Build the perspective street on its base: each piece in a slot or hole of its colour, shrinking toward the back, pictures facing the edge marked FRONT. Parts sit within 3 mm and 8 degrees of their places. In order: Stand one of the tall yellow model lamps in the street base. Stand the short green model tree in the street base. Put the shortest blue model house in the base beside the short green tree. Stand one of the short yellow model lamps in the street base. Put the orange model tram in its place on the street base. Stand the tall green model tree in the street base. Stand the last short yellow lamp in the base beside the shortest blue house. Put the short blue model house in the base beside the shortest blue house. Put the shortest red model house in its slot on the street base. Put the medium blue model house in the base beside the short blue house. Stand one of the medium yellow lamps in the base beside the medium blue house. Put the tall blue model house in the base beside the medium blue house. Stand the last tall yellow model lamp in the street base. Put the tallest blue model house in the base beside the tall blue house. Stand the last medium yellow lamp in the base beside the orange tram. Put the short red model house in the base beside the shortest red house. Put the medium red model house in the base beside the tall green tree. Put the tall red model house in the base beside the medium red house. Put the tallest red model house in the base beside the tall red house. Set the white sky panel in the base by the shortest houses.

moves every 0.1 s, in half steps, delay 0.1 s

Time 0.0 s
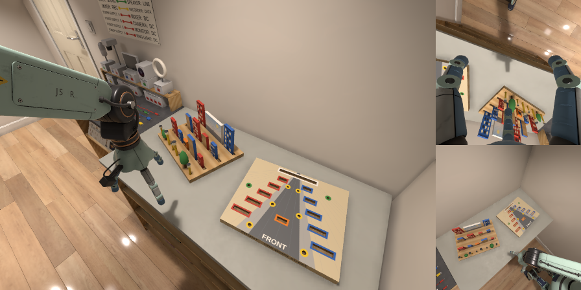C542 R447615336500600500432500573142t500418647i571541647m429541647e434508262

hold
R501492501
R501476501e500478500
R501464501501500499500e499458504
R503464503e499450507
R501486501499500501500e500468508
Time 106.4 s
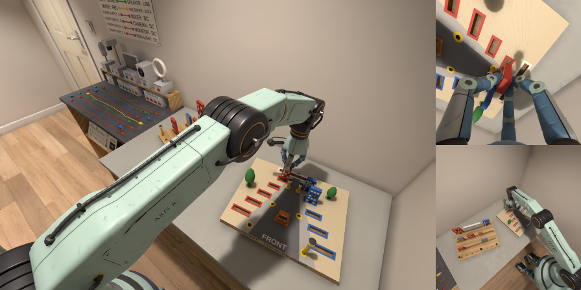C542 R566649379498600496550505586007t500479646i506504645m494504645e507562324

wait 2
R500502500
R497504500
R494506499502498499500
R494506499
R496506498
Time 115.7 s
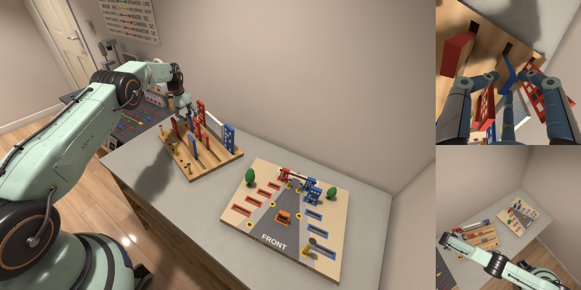C542 R460648467520597513581476553038t500473647i524513646m477513646e430566376

hold
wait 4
Rt500512500i490494500m510494500
hold
Rt500512500i489494500m510494500
Rt500502498i497499498m502499498
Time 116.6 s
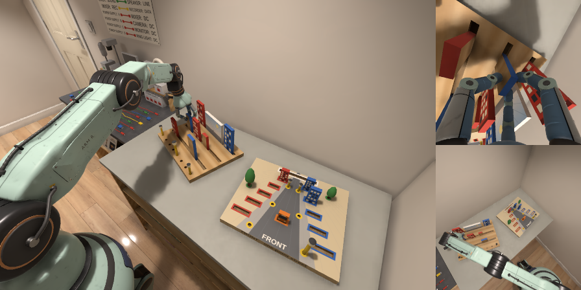C542 R460649467520597514581476553023t500481647i517510647m483510647e430566376

Rt500506496i493495495m507495495
Rt500511493i488492491m513492491
R500490500t500512494i488491492m513491492
R500472500t500513494i489491493
R501442502i492492495
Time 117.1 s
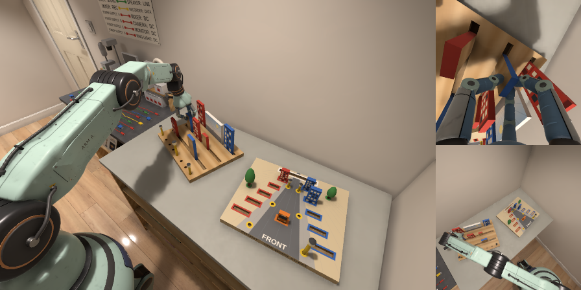C542 R460649467520597513581476553013t500483646i510509644m490509644e430566376

R503410497500502500500
R510386490500506500500m505493496
R518376480498512501500
R529380469498518501500
R541388456497526503500
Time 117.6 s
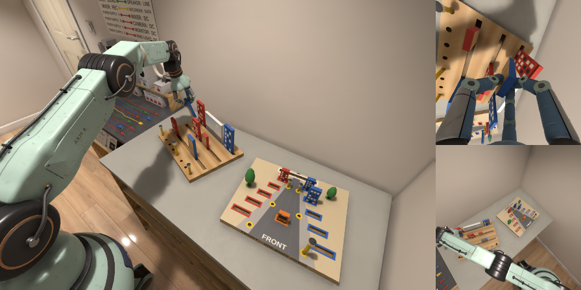C542 R462623465520597513584476549009t500483646i506508642m493508642e430553372

R554408440497536503500
R569428426498544504500
R578450416497550505500
R585472408498554507500
R586496406499556506500
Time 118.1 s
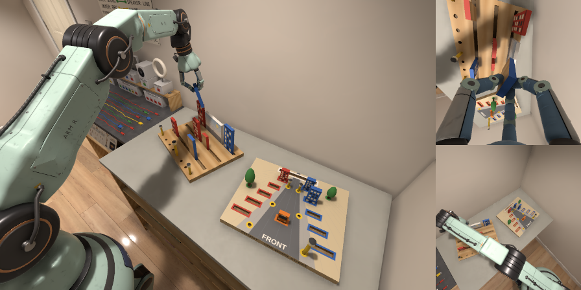C542 R478600447520598504597480516009t500483646i506508642m493508642e438536362

R588508405499556506500
R588518405499556506500
R586524406499556506500
R586526406501556504500i496493497m505493497
R585526408501554504500
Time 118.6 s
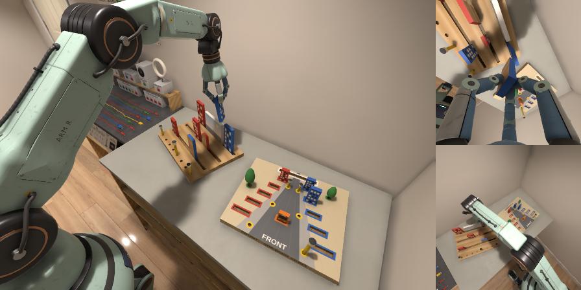C542 R502602421513599495592486464009t500483646i506508642m493508642e449527350

R588524408503554503500
R588526408503554503500i494493496m505493496
R585526408503554503500
R586528406503556503500
R585528408504554502500
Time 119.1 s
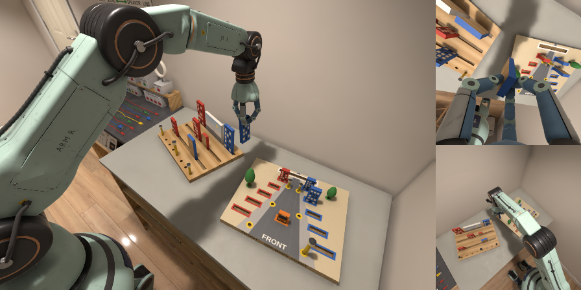C542 R525610395506600493562491422009t500483646i506507642m494507642e462527339

R585530408504554502500
R585530408506554501500
R586534406506554501500
R583534406506554501500
R582538407504554499500
